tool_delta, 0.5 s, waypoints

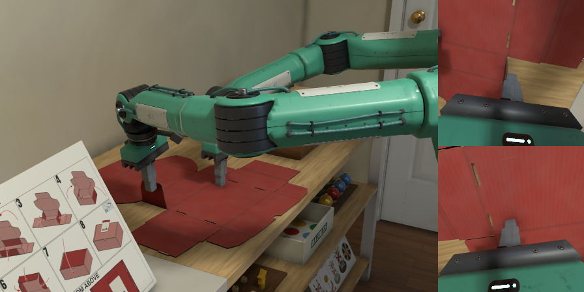R 15 649 1492, -1 100 0, -54 0 -84, 0. L -146 598 1341, 10 98 15, -55 18 -82, 0. Base. Camera 664, 1 35 94, 100 -2 0

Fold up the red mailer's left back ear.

R501499510500500500500 L500453528515500500501 B500500500
